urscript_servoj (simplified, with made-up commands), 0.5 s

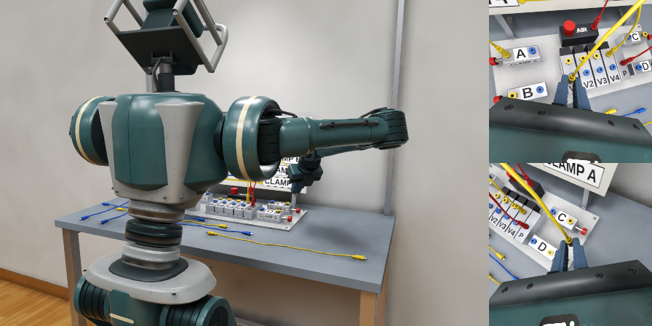R joints 94 51 -110 104 76 -34 19, 548 -149 124, 48 43 -77, 68 -74 1, 10. L joints 86 60 -102 120 50 -49 52, 501 187 120, 58 -25 -78, -40 -91 0, 10. Torso joints 408. Base. Camera -675 -526 462, 89 42 -19, 42 -91 -1
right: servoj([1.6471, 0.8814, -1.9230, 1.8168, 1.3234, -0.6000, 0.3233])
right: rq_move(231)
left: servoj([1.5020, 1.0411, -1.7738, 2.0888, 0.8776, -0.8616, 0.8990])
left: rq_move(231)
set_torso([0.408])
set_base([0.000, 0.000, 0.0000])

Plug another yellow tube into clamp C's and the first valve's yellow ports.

right: servoj([1.5039, 0.7202, -1.8624, 1.6113, 1.1266, -0.4460, 0.4805])
right: rq_move(255)
left: servoj([1.3668, 0.9208, -1.7229, 1.9274, 0.6062, -0.7811, 1.0851])
left: rq_move(255)
